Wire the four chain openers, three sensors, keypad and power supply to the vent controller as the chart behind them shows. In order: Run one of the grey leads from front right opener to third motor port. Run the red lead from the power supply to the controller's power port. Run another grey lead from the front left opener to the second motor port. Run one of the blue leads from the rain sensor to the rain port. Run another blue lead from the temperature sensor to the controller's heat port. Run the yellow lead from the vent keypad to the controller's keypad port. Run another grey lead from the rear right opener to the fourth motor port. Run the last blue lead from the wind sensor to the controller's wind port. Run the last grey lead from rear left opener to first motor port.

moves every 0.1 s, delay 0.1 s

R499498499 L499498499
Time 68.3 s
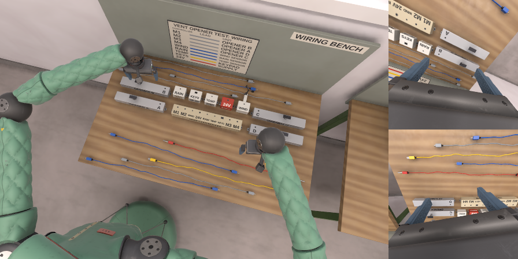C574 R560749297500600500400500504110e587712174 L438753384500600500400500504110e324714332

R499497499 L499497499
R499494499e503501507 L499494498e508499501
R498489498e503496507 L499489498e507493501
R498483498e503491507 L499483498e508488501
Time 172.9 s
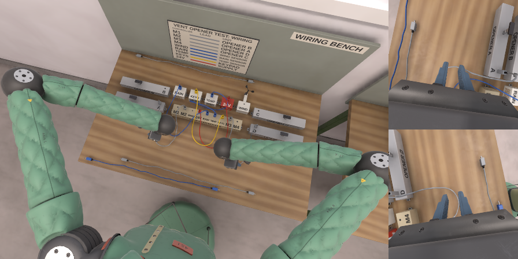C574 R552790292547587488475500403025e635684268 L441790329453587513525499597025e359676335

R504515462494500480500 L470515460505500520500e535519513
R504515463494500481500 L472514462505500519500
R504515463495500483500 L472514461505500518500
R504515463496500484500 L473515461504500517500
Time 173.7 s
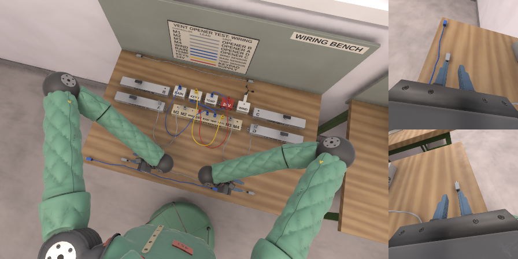C574 R555803263579558480475500403025e616702285 L419803299421557521526500597025e379694341

R500501495 L497502494
hold
R500499499
hold
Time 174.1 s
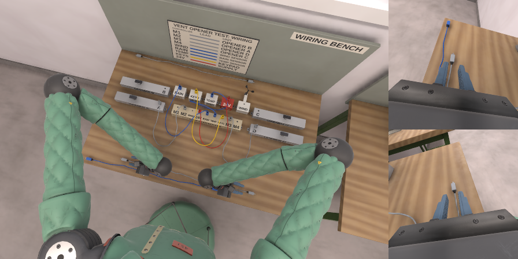C574 R555804261579558480475500403025e616705285 L417804297421557521526500597025e378697341

hold
hold
hold
R501499499
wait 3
R506504496 L493504500
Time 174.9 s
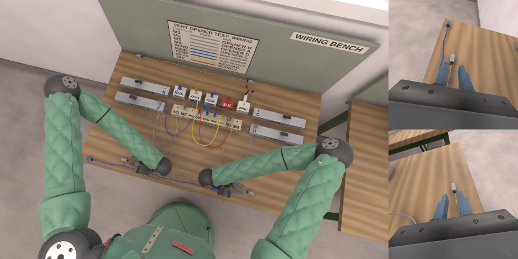C574 R555804261579558480475500403025e616705284 L417804297421557521526500597025e378697341

R514510494 L486510502
R521515493 L479515503500499500500
R524517492 L477517504
R520514493 L480514503e488499497
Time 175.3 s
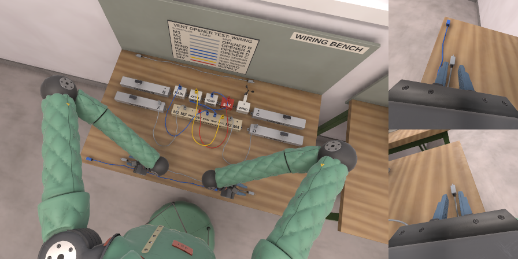C574 R561808259579557480475500403025e620705281 L412808298421557520525500597025e374698340

R514510495 L486509502
R508505497500500500500 L492505502
R504502498 L497502500
hold
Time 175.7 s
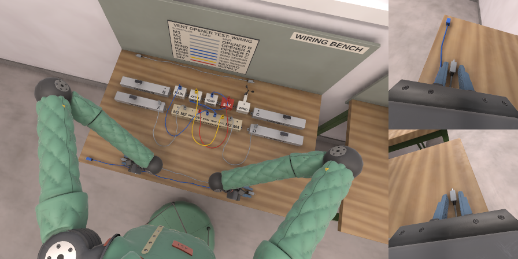C574 R567813258579557480475500403025e624706278 L405813300421557520525500597025e370698338

hold
R499499499500500500475 L500499499500500500475
hold
hold
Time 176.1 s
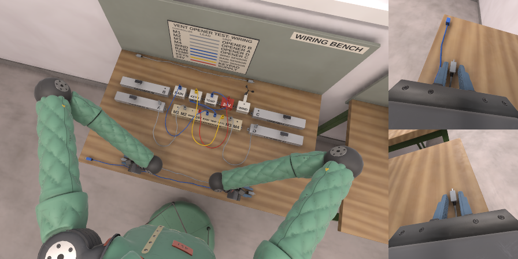C574 R568813258579557480475500403025e624706277 L405813300421557520525500597019e370698338

hold
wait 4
R500500499 L500500499
hold
hold
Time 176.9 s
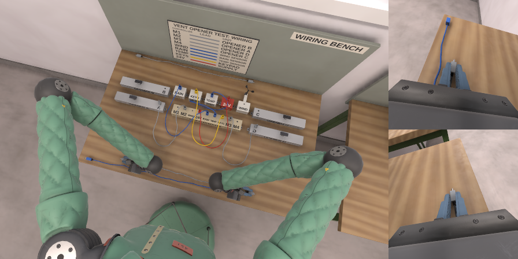C574 R568813258579557480475500403013e624706278 L405813300420557520525500597013e370698338

R501494500 L502492500
R501487502500500501500 L505483502500500498500
R502478508501500504500 L514473507499500496500
R503471515502500508500e517466489 L523466511498500493500
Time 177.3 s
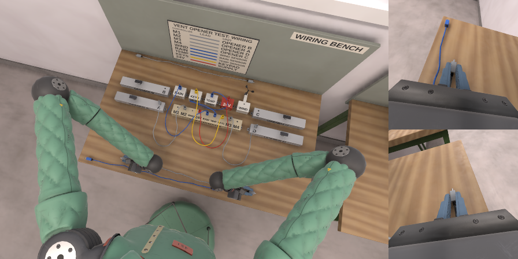C574 R568810259579558480475500403013e625704277 L407809301422559520525500597013e369696338

R504469522503500512500e523459482 L533464514497500489500
R504470527504500515500 L540466515496500485500
R505473529505500516500e516478482 L545472515496500484500e493474498
R506475531505500516500e528469465 L548478513496500484500e499482500
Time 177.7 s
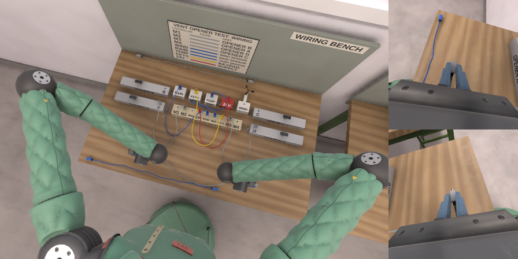C574 R569797269566573483475500403013e635688269 L422794307434573517525500597013e365683337

R506478534505500517500e531478459 L553483512495500483500e504489502
R506481537505500518500e530495453 L557487511495499483500e508494503
R507485539505500517500e524499460 L558489510496499483500
R508487540505500517500e519497466 L558491509496500483500
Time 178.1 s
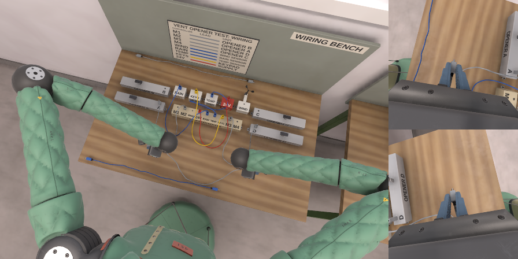C574 R572789284546588488475500403013e647679252 L445788313453588511524501597013e366676338

R506484541505500517500 L559487511496500482500
R505486539505500516500 L557490510495500482500
R504485540505500516500 L556489510495500482500
R504485539505500516500 L556489509496500483500
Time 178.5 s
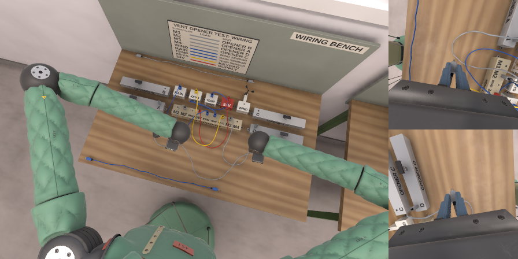C574 R575783302523597494475500403013e654677238 L471783317476597505525501597013e371678340

R505486540505500517500e505500489 L558488510496500482500e515511505
R506489540505500517500e504502492 L557489510495500483500e515510505
R505492541505500517500e501507498 L557489512495499482500e514514504
R505496541505500516500e498511503 L556491514496499482500e515520503
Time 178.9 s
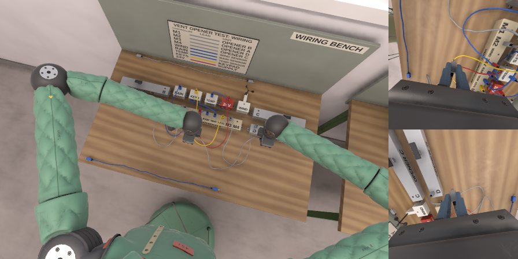C574 R578778320498600501475500403013e657677232 L496778322501600498525502597013e377681342

R505498542505500516500e499513506 L555494518496500482500e516523503
R505499542505500517500e496514508 L552497522496500483500e518524503
R505500542505500517500e495517512 L552499525496499483500e517529502
R505500541505501516500e494520515 L551500525496499483500e518532501
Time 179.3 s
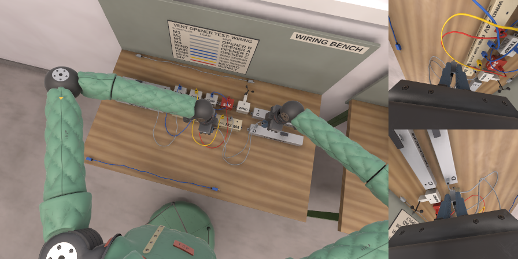C574 R581777339474596507475500403013e657681232 L520776331525596492525502597013e383688343

R505500541505501517500e492523516 L552500526495500482500e522532501
R505502538505500516500e491525518 L550501526496500483500
R504510533504500513500 L545508524497499485500
R503518527503500511500 L538517521498499488500
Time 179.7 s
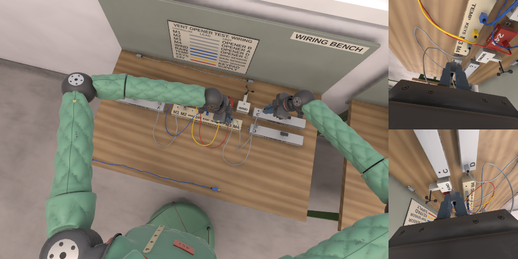C574 R584778356452586514475501403013e655689236 L542776343547587486526502597013e391699344

R501524518502500507500 L526525516498499492500
R500524511 L515528510
R498516504e490513515 L506521504e515516498
R499507501e493508511 L502511501
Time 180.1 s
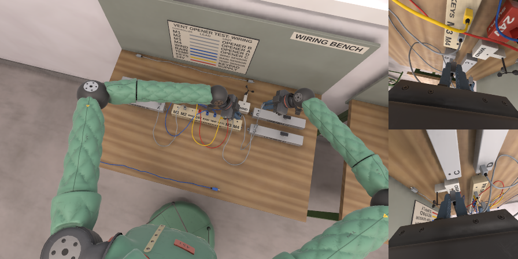C574 R585788364444582515475501403013e652698241 L553786349556582484525502597013e399712342

R499501499500500500500e494506510 L500503500
L499501499
hold
hold
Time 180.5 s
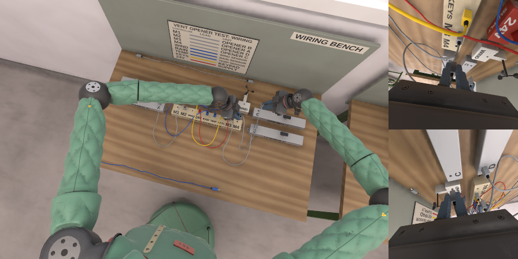C574 R585789364444582515475501403013e651699242 L553788349556582484525502597013e400712342

hold
hold
R498498499
L498498498
hold
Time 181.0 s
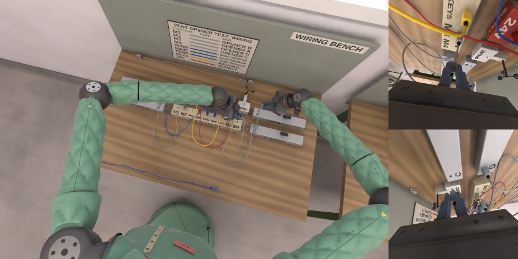C574 R585790364444582515475501403013e651699242 L553788349556582484525502597013e400713342

hold
R498498499
hold
R499501499 L498502499
R499507499 L498508499501500499500
R499515499 L498515499
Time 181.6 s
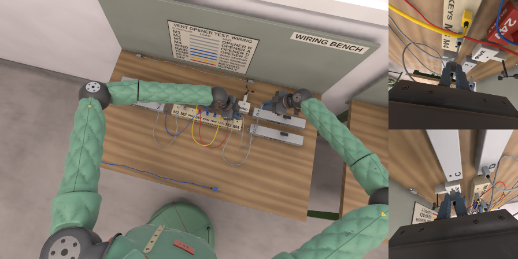C574 R584790364444582515475501403013e651699242 L553789349555582484525502597013e400713342

R499521500500500501500 L499521500
R499521500 L499521500501500499500
R499516499e492512511 L499516499
R499508499 L498510499
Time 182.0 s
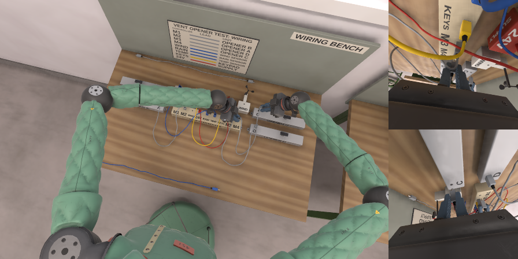C574 R584799364443581515475500403013e650705243 L553797349556581485525501597013e401718341

R499503499 L498505500
R499502499
hold
hold
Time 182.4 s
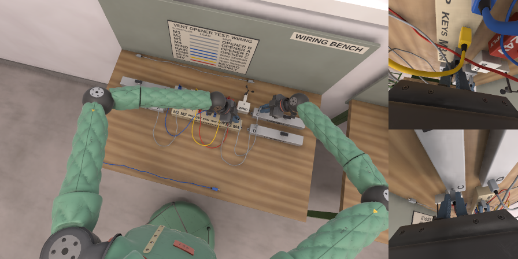C574 R584801364443581515475501403013e649705244 L553800349557581485525500597013e401720340

hold
R499503499 L499504499
R499506499 L499507499
R499508499499500498500 L499509499500500501500e509505499
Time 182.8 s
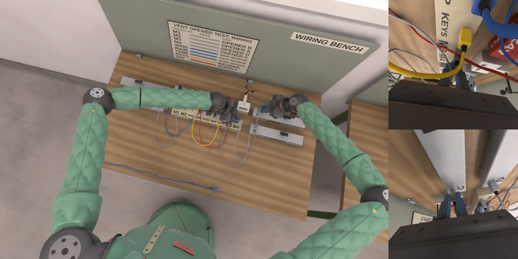C574 R584802364443581515475501403013e649706244 L553800349557581485525500597013e401721340

R499509499 L499510499
R499509499
R499507499
R499501499500500499500 L499502499
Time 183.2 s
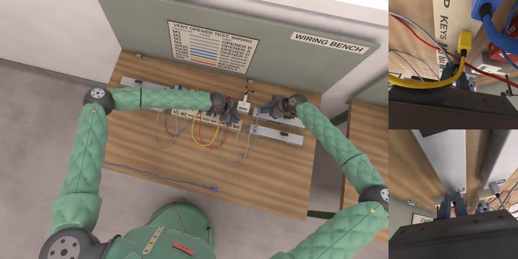C574 R584803365443581515475500403013e648707245 L553802349557581485525500597013e402721340

R499498499 L499498499500500500500
R499497499500500500500
hold
hold
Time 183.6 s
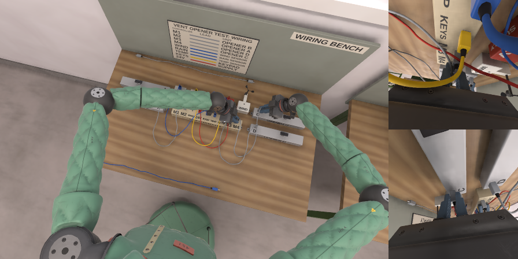C574 R584803365443581515475500403013e649707244 L553802349556581485525501597013e401721340

L498497498
hold
hold
hold
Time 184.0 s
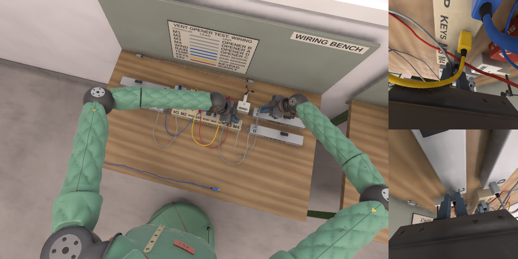C574 R584803365443581515475500403013e649706244 L553802349557581485525500597013e401720340

hold
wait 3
R499497499500500500512 L498498498500500500512
hold
hold
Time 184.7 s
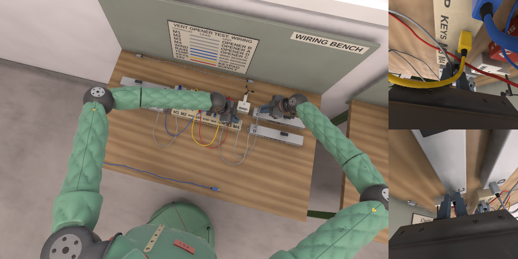C574 R584803365443581515475500403013e649706244 L553802349557581486525500597013e401720340

L499498499
hold
R502496498 L496495501
R505490497 L491488502
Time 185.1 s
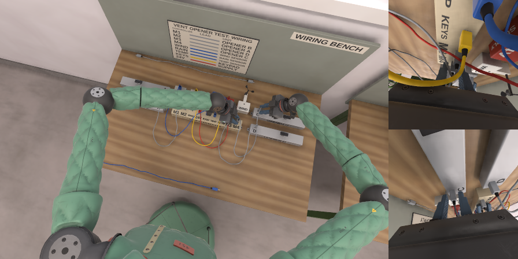C574 R584802364443581515475500403025e649706244 L553802349557581485525500597025e401720340

R507481495 L483478501
R508472491 L473468499
R503467486500500498500e506485494 L463464495500500502500e471479501
R493466481499500495500 L457465489501500504500e470474501
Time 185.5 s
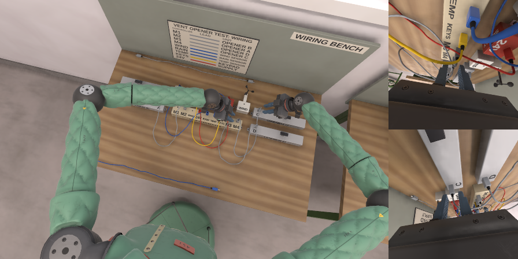C574 R588794362443581515475500403025e652703240 L544792350556581486525500597025e393716340

R485469479498500491500 L454470486502500508500e472473500
R481473476496500488500 L450477485503501513500e477471500
R478479474496500486500 L448485484503501515500e482470500
R476486471496500484500 L446493484503500516500
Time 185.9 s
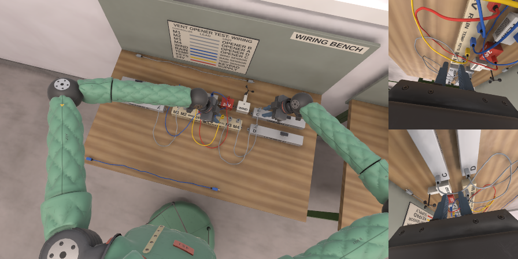C574 R582782352456589512475501403025e655691236 L524780344545589489525500597025e378702340

R474493468495499483500 L442499483504500517500
R472497467495499483500 L440501482504500517500e480481495
R471500466495500484500 L441502482503500517500e482482495
R471501466496500484500 L441502482504500517500e483482495
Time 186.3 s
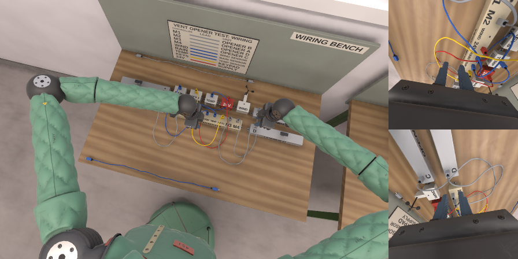C574 R571779339479598507475501403025e654682239 L499780337523597494524500597025e367691338

R472502466496499484500 L441502482504500517500e486484495
R472501466495499484500 L442502482504500517500
R472501466495500484500e479493536 L441503482504500517500
R472503467495500484500e475492541 L441505482504500518500
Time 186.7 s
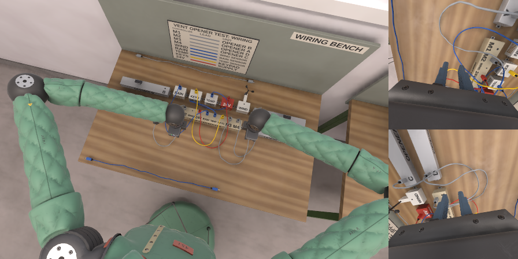C574 R559781324502600501476501403025e649678248 L475781329499600500524500597025e358684335

R472507466495500483500e470498545 L440509483504499518500
R473510468495500484500e467501546 L443512483503499517500
R473514467495499484500 L442515482503500517500
R473512468496500484500 L443512483504500517500
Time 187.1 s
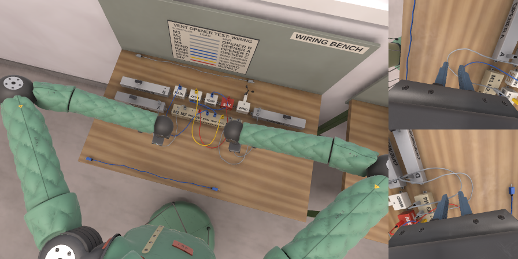C574 R548784311526596494476501403025e638675264 L450785322475597505523501597025e350681331

R473513466496500483500 L443513482504500518500
R474512467496500483500 L444512482504500518500e492505496
R474513467495500484500 L443512482504500518500e492504496
R474512468495500484500 L444512482504500517500e493504496
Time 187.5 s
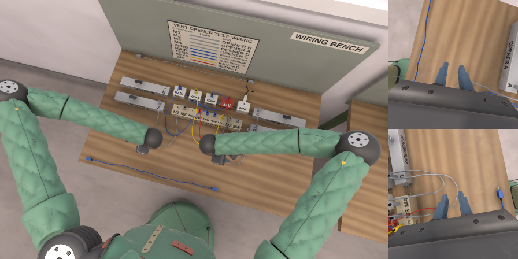C574 R537790297549587489476501403025e621680284 L426791315452587511523501597025e344682328

R474512467495500484500 L445512482505500517500
R475511468496500484500e446525533 L446511482505500517500
R475511468496500485500e444526529 L446511482504500517500
R474511468496499485500 L445511481504499517500
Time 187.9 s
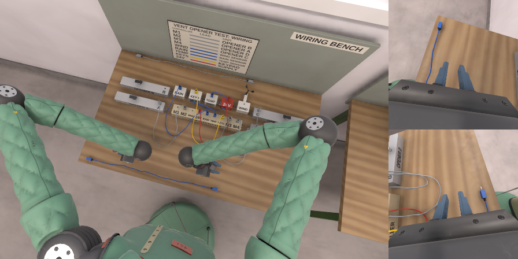C574 R525796283568572484477501403025e598690299 L402796307433573516523500597025e339685325

R473512468497500487500e440520524 L446511482503499514500
R473513468497500490500e440514521 L448512482502500511500e469517477
R477510473498500494500e455514513 L455510484502500507500e462519469
R482508479 L466508486501500503500e465516468
